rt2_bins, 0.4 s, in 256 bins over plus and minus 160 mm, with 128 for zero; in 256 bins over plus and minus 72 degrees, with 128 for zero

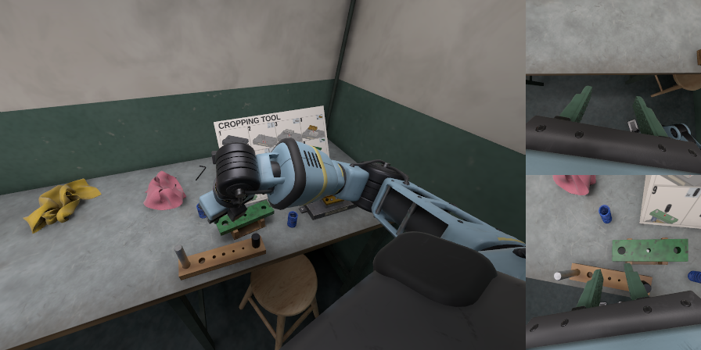R 508 -135 153, 42 6 -91, 14 -99 -1, 35. L 461 330 146, 42 -20 -89, -44 -90 0, 68. Base. Head -32 39. Camera 176 -45 546, 66 -41 -63, -53 -85 0

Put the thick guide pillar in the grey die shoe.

0 128 208 127 127 127 140 173 128 128 128 128 128 128 98 128 128 128 128 128
